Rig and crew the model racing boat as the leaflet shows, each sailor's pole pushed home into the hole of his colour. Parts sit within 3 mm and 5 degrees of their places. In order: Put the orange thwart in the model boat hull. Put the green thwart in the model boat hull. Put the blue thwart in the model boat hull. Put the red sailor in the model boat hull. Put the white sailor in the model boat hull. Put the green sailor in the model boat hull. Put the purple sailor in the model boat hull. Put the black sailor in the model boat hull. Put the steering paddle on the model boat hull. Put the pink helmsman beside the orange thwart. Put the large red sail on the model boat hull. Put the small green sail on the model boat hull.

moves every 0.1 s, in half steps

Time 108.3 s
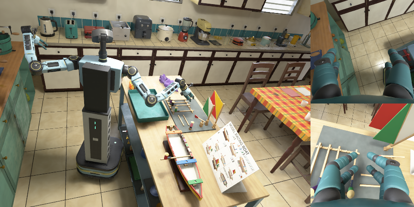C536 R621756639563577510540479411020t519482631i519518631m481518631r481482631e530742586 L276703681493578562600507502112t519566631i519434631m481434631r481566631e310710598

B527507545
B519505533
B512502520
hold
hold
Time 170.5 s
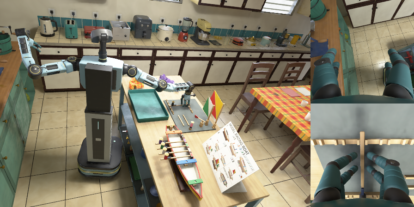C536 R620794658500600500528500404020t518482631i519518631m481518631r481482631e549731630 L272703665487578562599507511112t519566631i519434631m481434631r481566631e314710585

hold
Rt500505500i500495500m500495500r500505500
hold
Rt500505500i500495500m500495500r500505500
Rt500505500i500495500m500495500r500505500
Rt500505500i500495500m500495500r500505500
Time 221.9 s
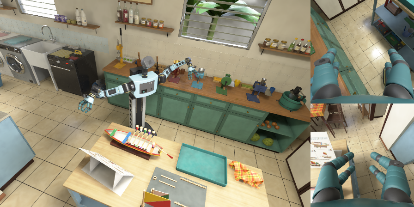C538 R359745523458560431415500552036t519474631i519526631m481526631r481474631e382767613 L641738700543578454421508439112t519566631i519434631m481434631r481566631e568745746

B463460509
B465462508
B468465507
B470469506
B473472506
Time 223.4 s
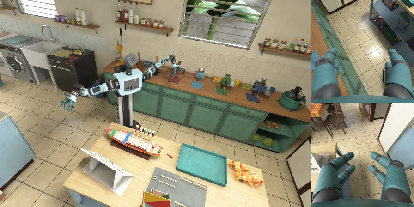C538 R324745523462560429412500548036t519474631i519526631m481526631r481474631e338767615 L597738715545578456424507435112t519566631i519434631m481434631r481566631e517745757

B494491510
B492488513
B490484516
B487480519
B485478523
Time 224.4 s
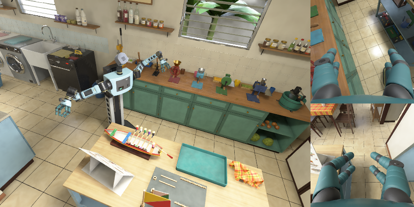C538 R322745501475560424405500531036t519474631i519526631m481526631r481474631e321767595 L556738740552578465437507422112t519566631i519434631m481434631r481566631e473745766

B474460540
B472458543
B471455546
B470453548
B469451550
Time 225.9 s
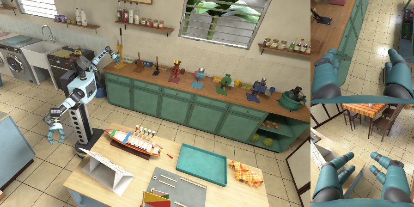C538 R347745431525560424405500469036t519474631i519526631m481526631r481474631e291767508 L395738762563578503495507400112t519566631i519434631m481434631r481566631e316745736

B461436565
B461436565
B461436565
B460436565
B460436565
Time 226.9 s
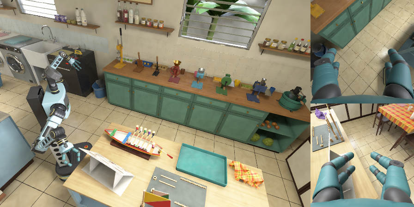C538 R394745395558560445431500428036t519474631i519526631m481526631r481474631e308767436 L280738709554578532543507410112t519566631i519434631m481434631r481566631e222745648

B464442559
B465444558
B465445556
B466447554
B468449552
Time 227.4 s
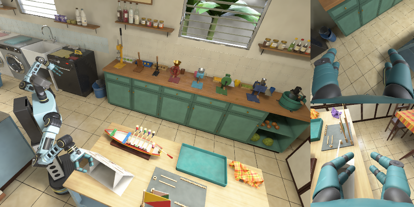C538 R418745387569560458448500415036t519474631i519526631m481526631r481474631e326767409 L240738669546578543561507421112t519566631i519434631m481434631r481566631e196745597

B469451550
B470453548
B472455546
B473458543
B475461541
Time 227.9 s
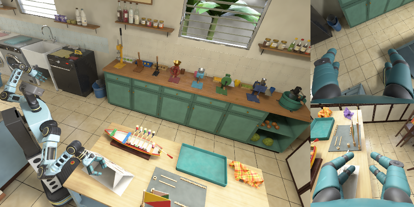C538 R440745384575560471464500407036t519474631i519526631m481526631r481474631e346767389 L214738631538578550574507433112t519566631i519434631m481434631r481566631e183745551

B477463538
B478466535
B479469532
B481472529
B484475525
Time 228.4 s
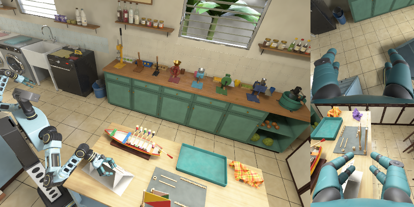C538 R455745385578560481476500403036t519474631i519526631m481526631r481474631e362767378 L200738601531578555582508443112t519566631i519434631m481434631r481566631e179745517

B486479522
B488482519
B489485516
B491488513
B494491509
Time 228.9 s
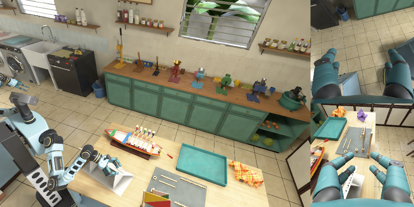C538 R462745386579560486482500402036t519474631i519526631m481526631r481474631e371767372 L195738586528578557585508448112t519566631i519434631m481434631r481566631e179745498

B497494506
hold
hold
hold
hold
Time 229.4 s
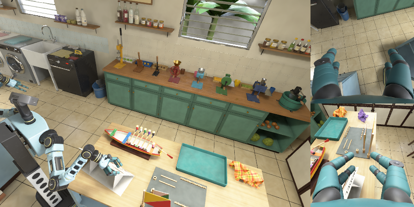C538 R463745387579560486483500402036t519474631i519526631m481526631r481474631e372767372 L194738585527578557586507449112t519566631i519434631m481434631r481566631e179745496

hold
hold
hold
hold
hold
R516514491500502500500
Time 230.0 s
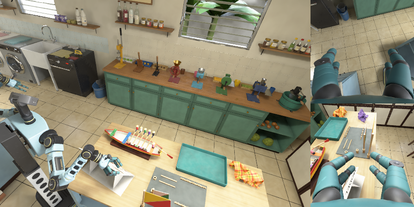C538 R463745387579560486483500402036t519474631i519526631m481526631r481474631e372767372 L194738585527578557586507449112t519566631i519434631m481434631r481566631e179745496

R534532482500506500500
R557554471499508498500
R573568462499512498500
R584580456499512498500
R587584454499514496500
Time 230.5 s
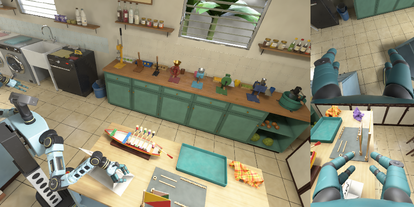C538 R477758380578560481476500403036t519474631i519526631m481526631r481474631e373768372 L194738585527578557586507449112t519566631i519434631m481434631r481566631e179745496

R587586454499514496500
R586582455499514496500
R576574459499512496500
R564562466499510496500
R546544475499508496500
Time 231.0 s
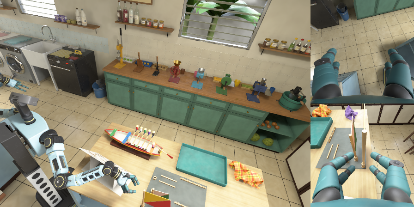C538 R493773371577558474467500405036t519474631i519526631m481526631r481474631e379767375 L195738585527578557586507449112t519566631i519434631m481434631r481566631e179745496

R530528484
R518516491499504498500
R511510496
hold
hold
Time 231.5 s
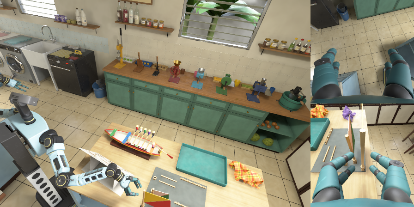C538 R496777369577557472465500406036t519474631i519526631m481526631r481474631e381766376 L194738585527578557586507449112t519566631i519434631m481434631r481566631e179745496

hold
hold
R517512493
R533526487
R547534483
R551536482
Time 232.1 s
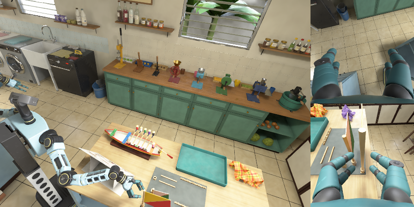C538 R502781367577557472465500406036t519474631i519526631m481526631r481474631e384764378 L194738585527578557586507449112t519566631i519434631m481434631r481566631e179745496

R545530482
R535524486
R526518490
R520516492
R515510494
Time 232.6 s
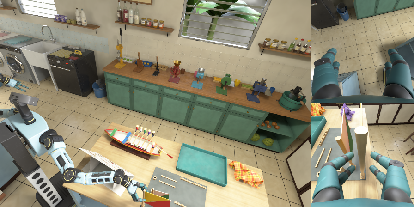C538 R509786364577557472465500406036t519474631i519526631m481526631r481474631e390761382 L195738585527578557586507449112t519566631i519434631m481434631r481566631e179745496

R512506497
R506502500
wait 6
R498498501
hold
hold
hold
Rt500504500i500495500m500495500r500504500
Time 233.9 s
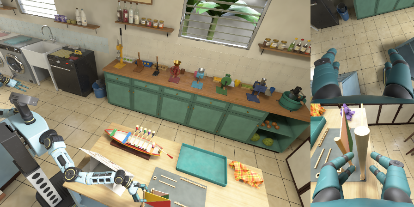C538 R510786364577557472465500406036t519474631i519526631m481526631r481474631e391760382 L195738585527578557586507449112t519566631i519434631m481434631r481566631e179745496

R496498500
Rt500504500i500495500m500495500r500504500
Rt500504500i500495500m500495500r500504500
R498500501t500504500i500495500m500495500r500504500
Rt500504500i500495500m500495500r500504500
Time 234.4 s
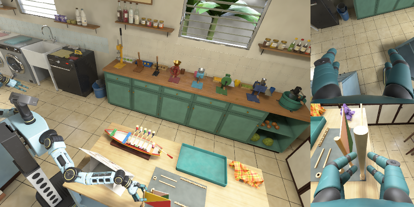C538 R509786364577557472465500406021t519481631i519519631m481518631r481481631e391760382 L195738585527578557586507449112t519566631i519434631m481434631r481566631e179745496

Rt500504500i500495500m500495500r500504500
Rt500504500i500495500m500495500r500504500
Rt500504500i500495500m500495500r500504500
Rt500504500i500495500m500495500r500504500
Rt500504500i500495500m500495500r500504500
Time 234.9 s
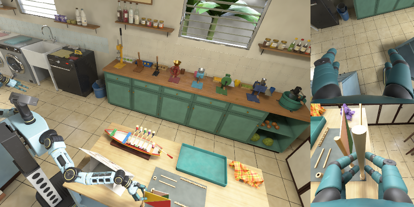C538 R509786364577557472465500406008t519487631i519512631m481512631r481486631e391760382 L195738585527578557586507449112t519566631i519434631m481434631r481566631e179745496

Rt500504500i500495500m500499500r500504500
Rt500504501i500495500m500500499r500499500
Rt500504501i500495500r500499500
Rt500504500i500496500m500500499
Rt500503499i500497499m500496499r500505499
Rt500508496i500488494m500487495r500513495
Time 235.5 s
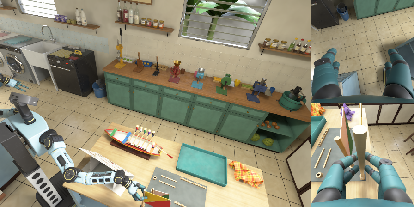C538 R509786364577557472465500406000t519492632i519507632m481513631r481486631e391760382 L194738585527578557586507449112t519566631i519434631m481434631r481566631e179745496

Rt500513493i500480488m500479490r500521490
Rt500514492i500478487m500478489r500522489
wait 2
R498482501
R498466501
R498454501
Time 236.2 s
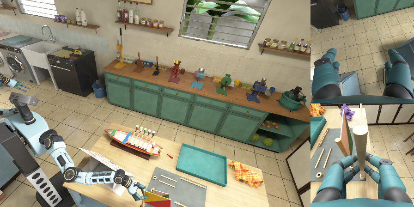C538 R509784364577557472465500406000t519493630i519505631m481510630r481488630e391760382 L195738585527578557586508449112t519566631i519434631m481434631r481566631e179745496

R498450501
R501448502
R501448502
R501448502
R498448501
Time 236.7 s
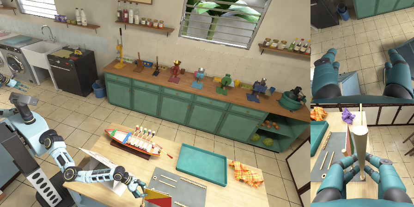C538 R509774364577558472465500406000t519493630i519505631m481510630r481488630e392757382 L195738585527578557586508449112t519566631i519434631m481434631r481566631e179745496

R496442500
R489434500
R470422499500498500500
R447410497
R429398496499498498500
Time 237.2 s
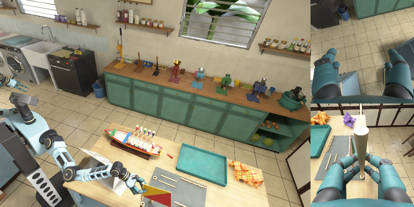C538 R505760364577558473466500406000t519493630i519505631m481510630r481488630e392756382 L195738585527578557586508449112t519566631i519434631m481434631r481566631e179745496

R421392495499498498500
R418390494
R416390495500498500500
R418390494
R419390496498498501500
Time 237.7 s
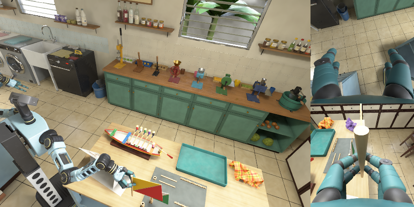C538 R489737363578557474468501405000t519493630i519505631m481510630r481488630e389757379 L194738585527578557586508449112t519566631i519434631m481434631r481566631e179745496

R417390496498498501500
R417390496
R419392498500498500500
R424398498501498502500
R436416497501498502500
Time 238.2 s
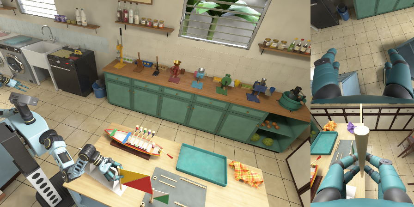C538 R472715362579557476470500405000t519493630i519505631m481510630r481488630e393751381 L194738585527578557586508449112t519566631i519434631m481434631r481566631e179745496

R452436498
R472462500
hold
R496494501
Rt500512494i500478487
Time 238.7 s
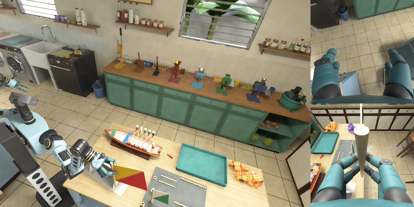C538 R465706362578557476471501404000t519493630i519505631m481510630r481488630e396746383 L194738585527578557586507449112t519566631i519434631m481434631r481566631e179745496

hold
hold
B501501499
B504505497
B509510493
B514515490
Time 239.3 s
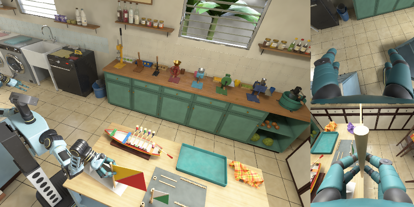C538 R464707361578558476470501405000t519493630i519505631m481510630r481488630e394746385 L195737587528578557585508448112t519566631i519434631m481434631r481566631e179745500

B518520486
B523525483
B527529480
B531534477
B535537474
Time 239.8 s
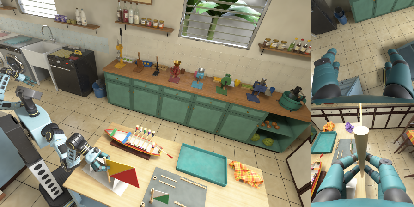C538 R454707369576558470463501407000t519493630i519505631m481510630r481488630e386746397 L201738613532578555581508442112t519566631i519434631m481434631r481566631e179745526

B538541472
B541544470
B544546468
B546548466
B547550465
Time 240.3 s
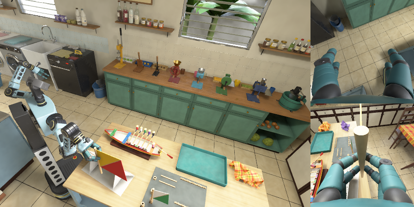C538 R437706383572557461452501412000t519493630i519505631m481510630r481488630e373746419 L215738655538578550574507433112t519566631i519434631m481434631r481566631e183745571

B548551464
B549551464
B550552464
B549552464
B548551464
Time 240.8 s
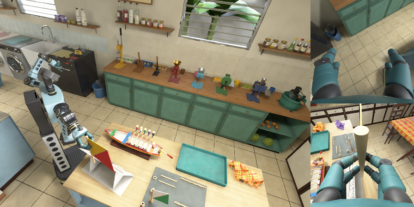C538 R421706402566557452441500419000t519493630i519505631m481510630r481488630e362746446 L238738702544578545564507423112t519566631i519434631m481434631r481566631e195745623

B547549465
B546547467
B543545468
B540543470
B537540473
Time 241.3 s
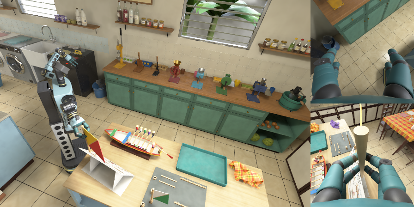C538 R408706421559557444431500428000t519493630i519505631m481510630r481488630e355746471 L265738741550578538554507416112t519566631i519434631m481434631r481566631e212745668

B533536475
B530532478
B526528481
B521523484
B517518487
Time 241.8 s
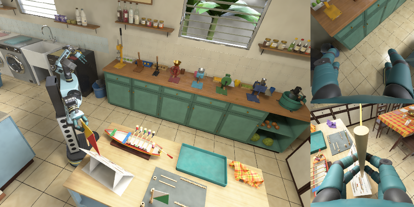C538 R401706434555557439425500433000t519493630i519505631m481510630r481488630e353746488 L284738765552578534547507412112t519566631i519434631m481434631r481566631e225745696

B512514490
B507509494
hold
hold
hold
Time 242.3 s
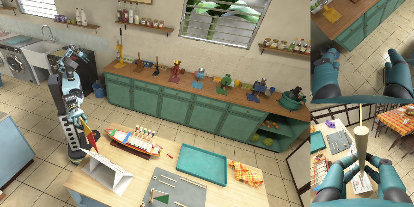C538 R399706437553557438424500435000t519493630i519505631m481510630r481488630e352746492 L289738770553578533545507411112t519566631i519434631m481434631r481566631e229745702

hold
hold
hold
hold
hold
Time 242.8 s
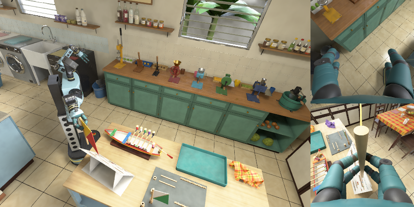C538 R399706436554557438424500435000t519493630i519505631m481510630r481488630e352746492 L289738769553578533545507411112t519566631i519434631m481434631r481566631e229745702

hold
R524510501500498500500
R552520505500496500500
R584530516500494500500i500478486
R602536530500490500500
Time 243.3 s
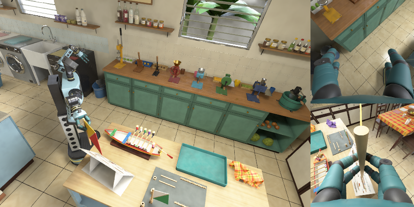C538 R406709437554558439425500434000t519493630i519505631m481510630r481488630e352746492 L289738769553578533545507411112t519566631i519434631m481434631r481566631e229745702

R608536556500486500500
R603532580499482498500
R586524603499478498500
R569516619499476498500
R559516627500474500500
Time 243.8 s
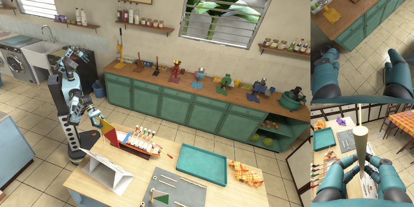C538 R426715453561557445433500425000t519493630i519505630m481510630r481488630e352748492 L289738769553578534545508411112t519566631i519434631m481434631r481566631e229745702

R555524627500474500500
R557540622502474499500
R562556613502476499500
R566574601503478501500e486510497
R568586589503480501500
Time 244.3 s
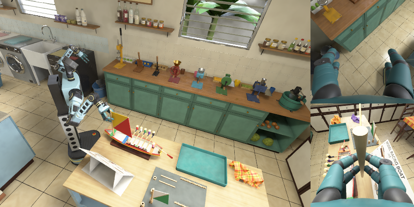C538 R439724477569556455446499416000t519493630i519505630m481510630r481488630e352750492 L289738769553578533545507411112t519566631i519434631m481434631r481566631e229745702

R567594583501482502500
R568598578500482500500e501514502
R569600576502482499500
R566600575502482499500
R560592569502484499500e510508504
